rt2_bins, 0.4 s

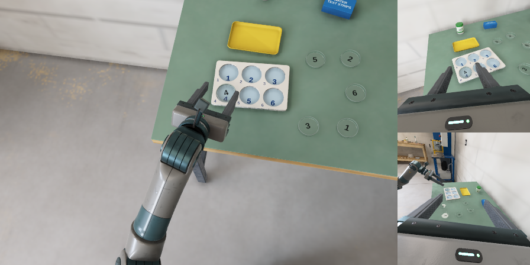R 681 -270 312, 41 84 -36, 89 -45 -2, 128. L 703 254 93, 79 -25 -56, -30 -95 0, 72. Camera 279 192 989, 33 11 -94, 7 -99 -10

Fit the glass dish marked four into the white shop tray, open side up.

0 128 128 128 128 128 128 0 125 129 131 128 128 128 112
